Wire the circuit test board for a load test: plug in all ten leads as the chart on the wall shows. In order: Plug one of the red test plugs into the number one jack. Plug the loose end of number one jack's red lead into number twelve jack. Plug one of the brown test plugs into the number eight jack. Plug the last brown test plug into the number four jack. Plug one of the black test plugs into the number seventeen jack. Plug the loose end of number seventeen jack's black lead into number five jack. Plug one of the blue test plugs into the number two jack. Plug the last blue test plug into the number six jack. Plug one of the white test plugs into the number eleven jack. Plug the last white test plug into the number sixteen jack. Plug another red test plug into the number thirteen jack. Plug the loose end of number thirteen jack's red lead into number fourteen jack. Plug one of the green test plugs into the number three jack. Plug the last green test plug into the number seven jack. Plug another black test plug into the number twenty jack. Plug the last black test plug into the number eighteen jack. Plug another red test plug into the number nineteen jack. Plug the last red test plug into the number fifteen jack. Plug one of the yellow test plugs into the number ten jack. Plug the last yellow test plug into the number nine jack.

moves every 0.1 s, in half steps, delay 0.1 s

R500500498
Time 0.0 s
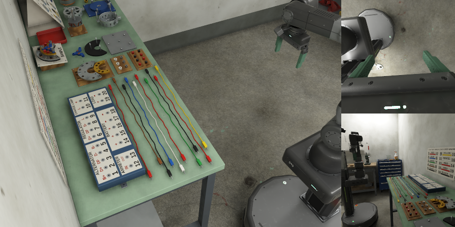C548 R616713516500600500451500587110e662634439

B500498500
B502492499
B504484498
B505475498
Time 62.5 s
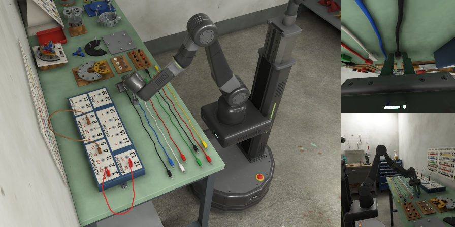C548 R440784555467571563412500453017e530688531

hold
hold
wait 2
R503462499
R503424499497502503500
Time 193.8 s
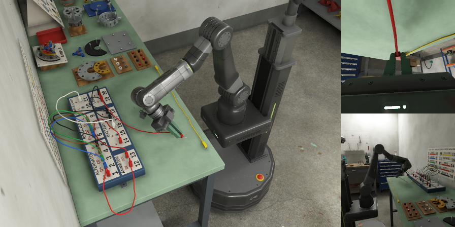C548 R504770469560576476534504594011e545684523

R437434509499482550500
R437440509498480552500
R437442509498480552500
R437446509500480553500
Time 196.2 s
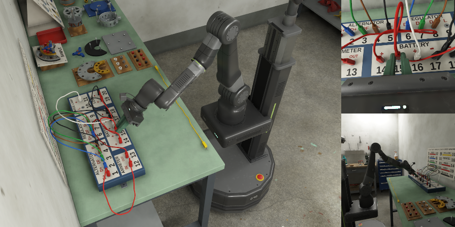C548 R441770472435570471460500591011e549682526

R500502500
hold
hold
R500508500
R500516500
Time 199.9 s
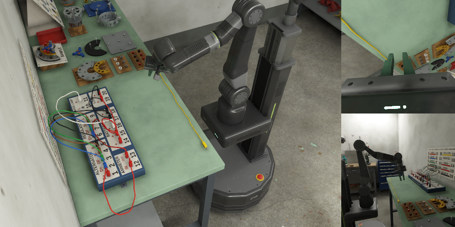C548 R478759551475586544403478488019e576677547

R525520586545468483500
R525524586542468484500
R524538588534476489500
R521550584521486492500
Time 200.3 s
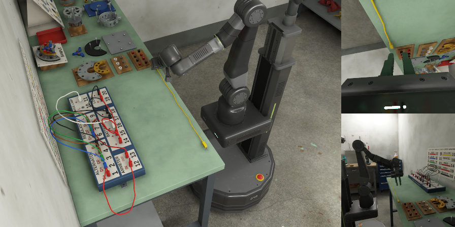C548 R484765570472573562407496462019e578677547

R512556560511492496500
R503552532
R499532513
hold
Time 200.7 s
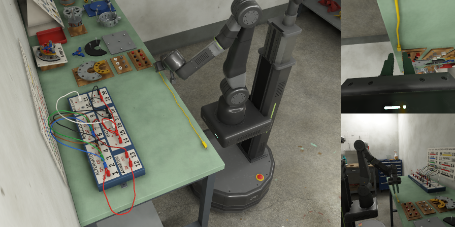C548 R485775579471571564409500459019e573677546

R501500498
hold
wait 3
R498500499
hold
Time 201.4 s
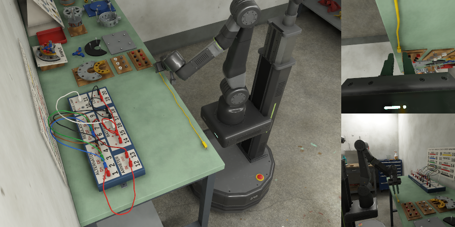C548 R485775579471571564409500459019e572677546

hold
hold
R490516517489504495500
R480534535480506491500
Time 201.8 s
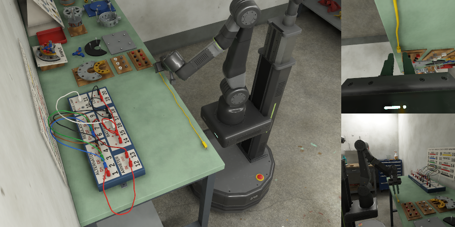C548 R484777580473573562408500460019e571677546

R484540530484504493500
R493536516493502497500
R498524505
R500512500
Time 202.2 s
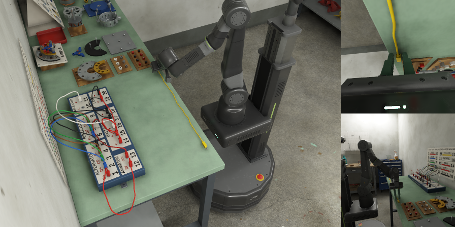C548 R481784585477579557407500462019e563678546

hold
hold
R500500500500500500481
hold
hold
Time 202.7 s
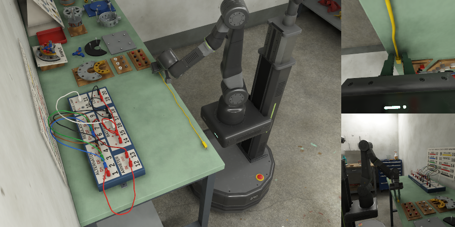C548 R481785585477579557407500462018e562678546

hold
hold
hold
R504500500
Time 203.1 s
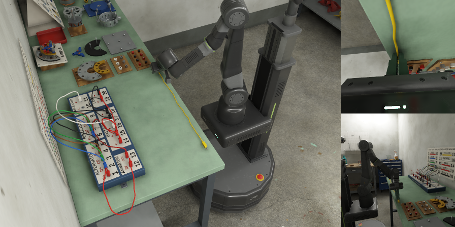C548 R481785585477579557407500462003e562678546

R513500500
R522498499
R527498499
R527496499500500500515
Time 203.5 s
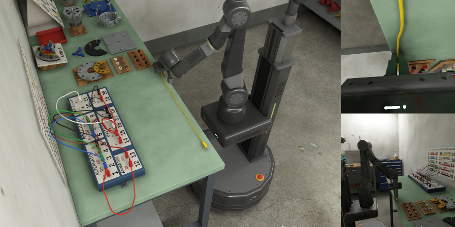C548 R486785585477579557407500462005e566677546

R516498499
hold
hold
R501494498
